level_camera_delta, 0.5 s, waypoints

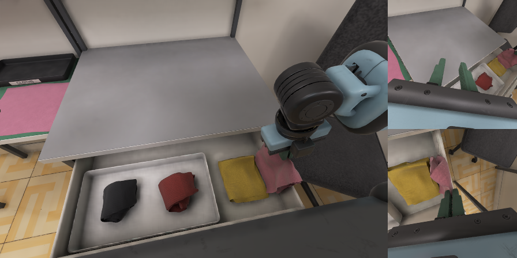R 232 365 178, 31 95 -2, 94 -30 18, 4. L -333 180 179, 49 51 71, 82 0 -57, 30. Base. Head -10 55. Camera 512, 0 82 57, 100 0 0

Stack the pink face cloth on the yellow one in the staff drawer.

R428519488506500483499 L499501500 B500500500
